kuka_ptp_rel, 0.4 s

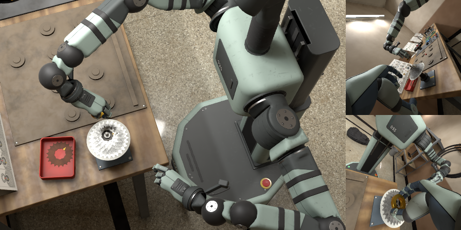R joints 122 2 39 57 0 -89 -113, 509 -14 1036, -1 0 -100, -76 65 0, 34, tips 13 15 104, 20 61 105, 5 62 105, -9 37 47. L joints 113 100 82 134 37 -23 -93, 389 232 1030, 27 -39 -88, -50 72 -47, 38, tips 13 -5 96, 13 -75 97, 5 -36 62, -8 -34 56. Torso joints 695. Base. Camera 506 592 2453, -13 -35 -93, -95 31 1

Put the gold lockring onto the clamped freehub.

R: PTP_REL {A1 -10.85, A2 -15.93, A3 -1.55, A4 -27.81, A5 -5.65, A6 -21.16, A7 -9.72}
R: GRIP(19.1)
L: PTP_REL {A1 0.09, A2 -0.10, A3 0.11, A4 0.14, A5 0.07, A6 0.13, A7 0.23}
L: GRIP(37.8)
